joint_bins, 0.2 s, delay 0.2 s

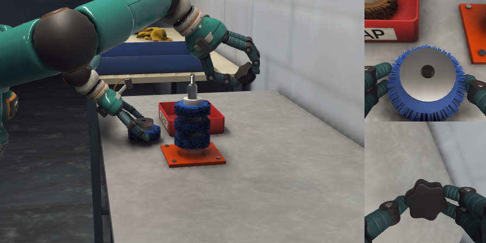R joints 122 86 -73 109 -112 72 -96, 648 -282 245, 74 -5 -68, 59 -45 67, 37, tips 0 -28 145, 12 28 146, -12 26 147. L joints 99 50 -75 134 -148 95 5, 500 51 31, 71 -9 -69, -13 -99 -1, 83, tips 0 52 146, 12 -47 147, -12 -48 147. Torso joints 362. Base. Camera 222 -1274 464, 27 92 -29, 96 -28 0

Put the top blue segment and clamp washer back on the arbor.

128 128 128 128 128 128 128 46 128 128 128 128 128 128 128 128 128 142 131 143 125 151 125 115 138 128 128 128 128 128 128 128 128 128 128 128 128 128
